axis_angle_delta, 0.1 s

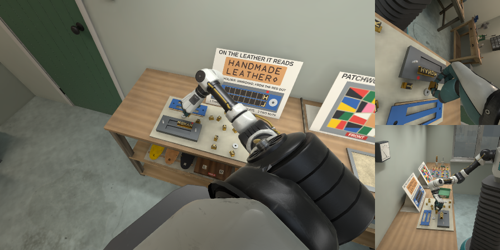R 462 -384 89, 39 -3 -92, -13 99 -9, 5, tips 15 32 124, 17 59 125, 6 45 63, -10 43 56, -22 42 51. Base. Head -38 55. Camera 48 -51 739, 45 -36 -82, -62 -78 0

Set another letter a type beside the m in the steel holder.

position: 0.8 2.5 -0.1; rotation: -0.09 -0.01 1.00 10.0; gripper: 0.0; thumb: 0.3 1.9 -0.6; index: 0.2 -1.7 -0.7; middle: 0.0 -0.1 0.0; ring: 0.0 0.0 0.0; little: 0.0 0.0 0.0
base: 0.0 0.0 0.0
